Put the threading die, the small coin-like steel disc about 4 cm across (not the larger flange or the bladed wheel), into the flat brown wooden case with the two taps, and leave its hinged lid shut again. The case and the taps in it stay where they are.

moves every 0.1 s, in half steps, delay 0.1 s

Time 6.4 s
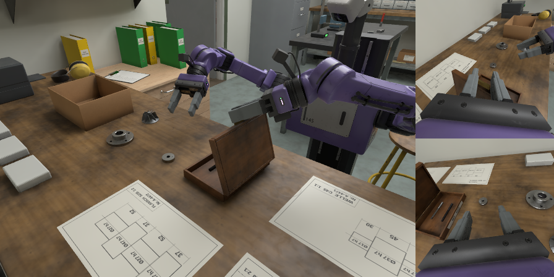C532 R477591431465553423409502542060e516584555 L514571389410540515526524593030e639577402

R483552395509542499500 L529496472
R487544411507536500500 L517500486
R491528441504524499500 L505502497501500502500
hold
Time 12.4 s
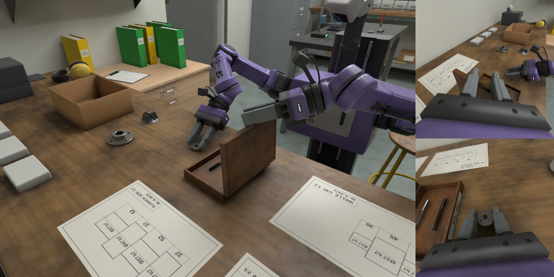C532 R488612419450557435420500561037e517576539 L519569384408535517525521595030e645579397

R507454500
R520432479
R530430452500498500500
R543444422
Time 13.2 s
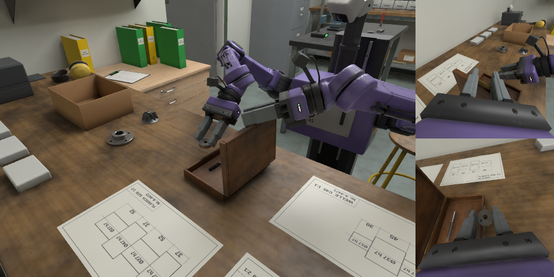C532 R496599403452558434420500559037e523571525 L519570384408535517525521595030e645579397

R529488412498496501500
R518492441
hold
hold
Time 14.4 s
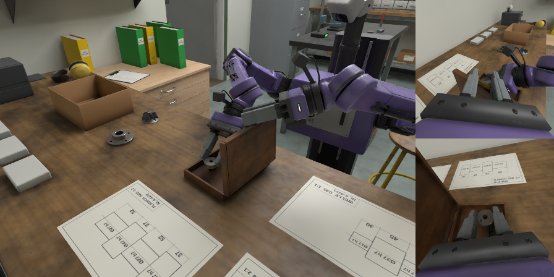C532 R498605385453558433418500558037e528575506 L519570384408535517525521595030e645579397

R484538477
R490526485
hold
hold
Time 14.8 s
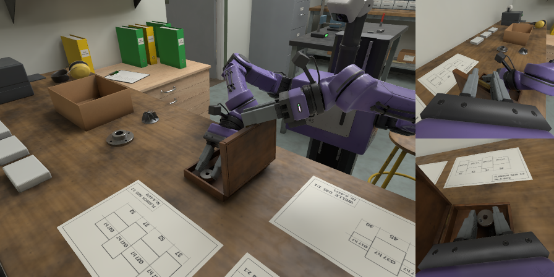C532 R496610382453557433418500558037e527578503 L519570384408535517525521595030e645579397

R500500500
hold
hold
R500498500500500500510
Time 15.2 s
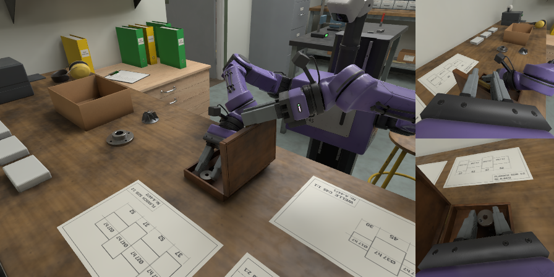C532 R496610382453557433418500558037e527578503 L519570384408535517525521595030e645579397

R502494503
R508480512
R516462523
R521446534
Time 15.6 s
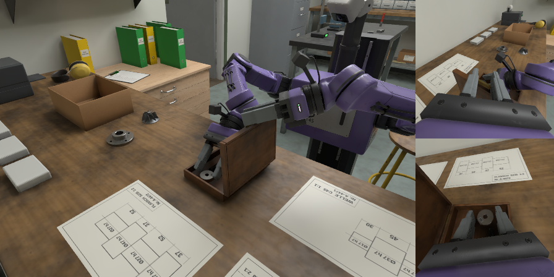C532 R497608384453557433418500558047e527577504 L519570384408535517525521595030e645579397

R518438543
R492440562
R461446578
R431460589
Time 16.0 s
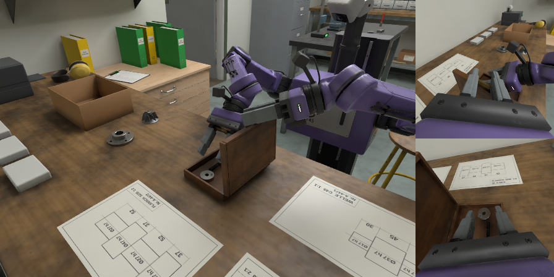C532 R497598392453557433418500558047e526572513 L519570384408535517525521595030e645579397

R411472593
R400480591
R395484590502500499540
R393484589502500499540
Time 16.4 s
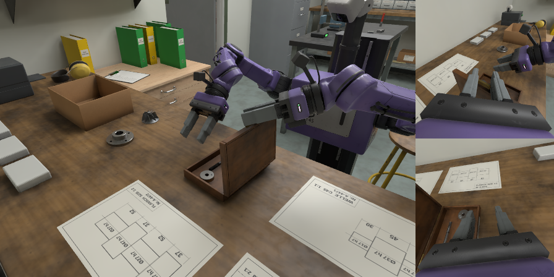C532 R483594407453557433418500558064e520574526 L519570384408535517525521594030e645579397

R394486586500500500530
R405486578
R419488566
R445492543
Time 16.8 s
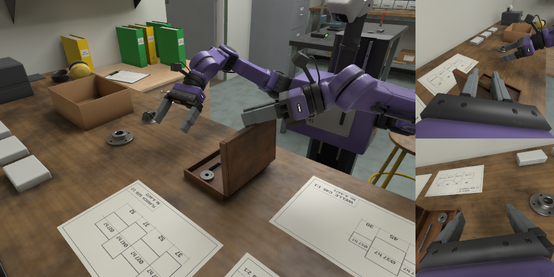C532 R467592419453557433418500557094e517577535 L519570384408535517525521594030e645579397

hold
hold
hold
hold
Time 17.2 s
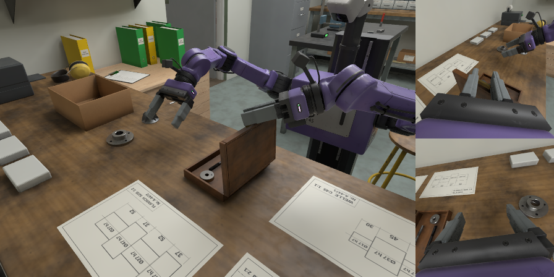C532 R464592422453557433418500557094e516578536 L519570384408535517525521594030e645579397

L484506516497502495500
L468512532492502488500
L449520550487502485500
L439530559484500480500
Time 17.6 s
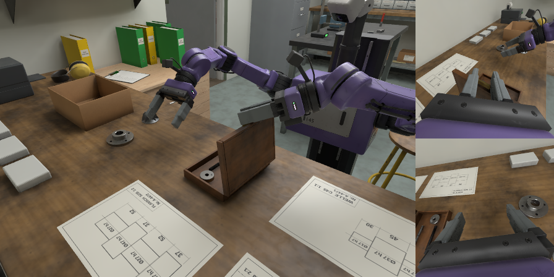C532 R464591422453557433418500558094e516578536 L515570388409539516527523594030e641578400

L436540562481500479500
R500500500 L437548561481500479500
L439556557481500479500
L444564553481502479500
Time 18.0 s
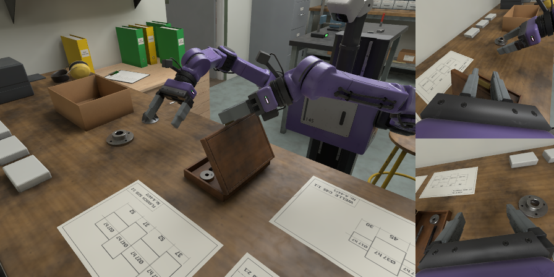C532 R464591422453557433418500558094e516578537 L505577397414550512530529591030e630576409

L449572550481502479500
L453578545481500479500
L460584537482500481500
L467588533482500481500
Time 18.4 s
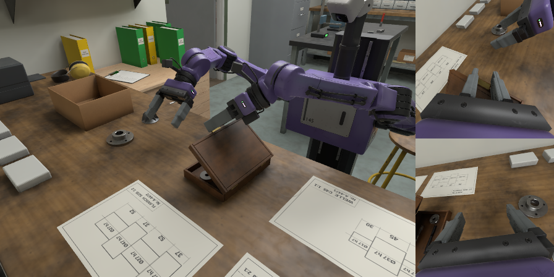C532 R464591422453557433418500558094e516578537 L498589405421561506534535587030e621579417

L474590525482500481500
L482588520485500481500
L489576512486502483500
L495562506490502485500
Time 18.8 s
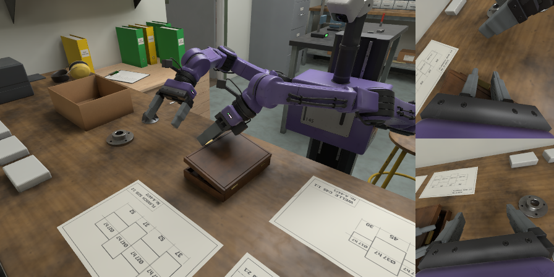C532 R464592422453557433418500558094e516578537 L494601408426567500537540584031e616582421

L498540504
L501522502
L501508502499500498500
hold
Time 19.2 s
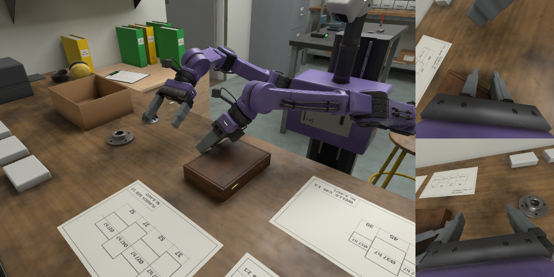C532 R464591422453557433418500558094e516578537 L494608408430571498539541582031e614584423

hold
hold
L501502502502500499517
L504498502
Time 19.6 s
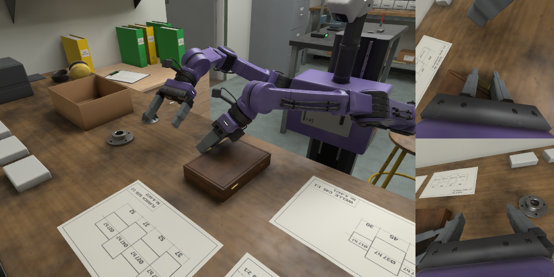C532 R464591422453557433418500558094e516578537 L494608409430571498539542582047e614584423

L511478509
L523456516500500500540e525458495
L540430523500500500540
L554416526500500500516
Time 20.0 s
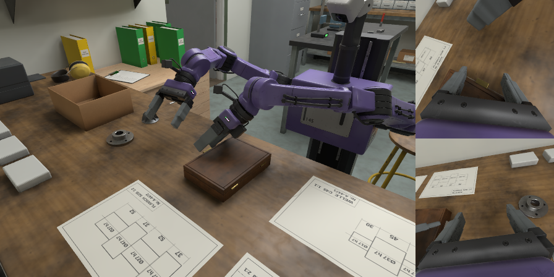C532 R464592422453557433418500558094e516578537 L496604410430571498539541582088e615582422

L566406525
L571400526
L576398525
L575400524
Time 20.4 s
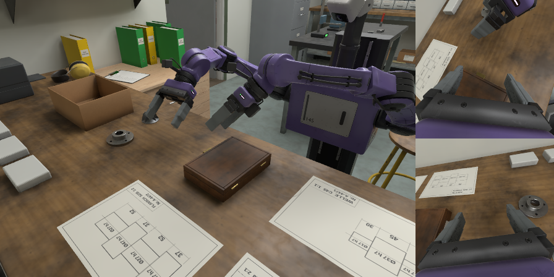C532 R464592422453557433418500558094e516578537 L507588414430571498539542582093e627568420

L568410521
L556426517
L538452513
hold
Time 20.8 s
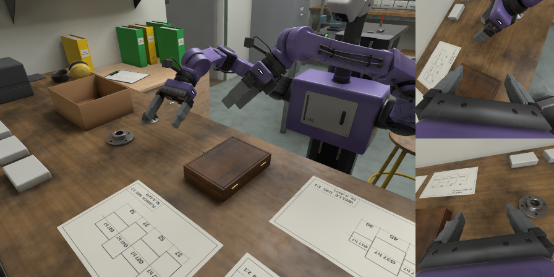C532 R464591422453557433418500558094e516578537 L516576417430571498539541582093e634562420

hold
hold
L500498500
hold
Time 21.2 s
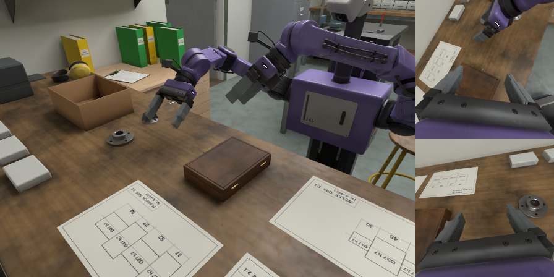C532 R464592422453557433418500558094e516578537 L517574418430571498539541582093e636561420

hold
hold
hold
hold
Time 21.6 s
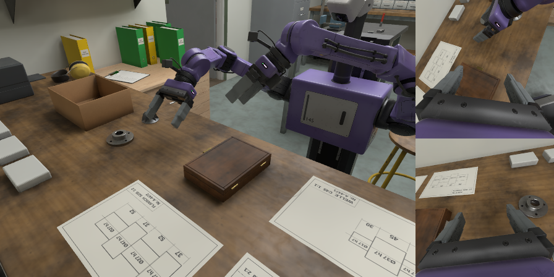C532 R464592422453557433418500558094e516578537 L517574417430571498540541582093e636561420

hold
hold
hold
hold
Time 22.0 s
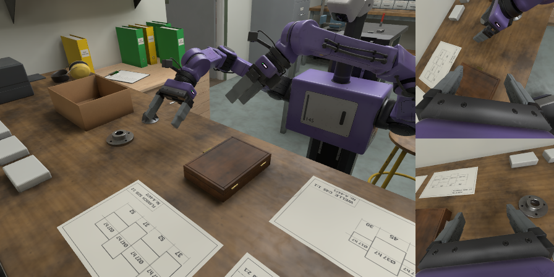C532 R464592422453557433418500558094e516578537 L517574417430571498539541582093e636561420

hold
hold
hold
hold
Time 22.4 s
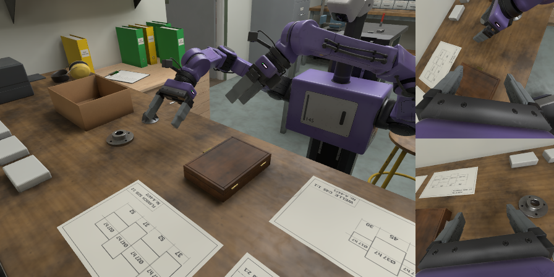C532 R464592422453557433418500558094e516578537 L517574417430571498540541582093e636561420

hold
hold
hold
hold
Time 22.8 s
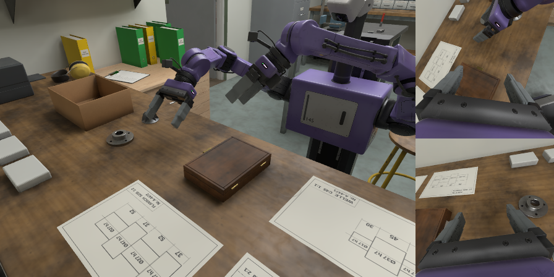C532 R464592422453557433418500558094e516578537 L517574417430571498540541582093e636561420

done
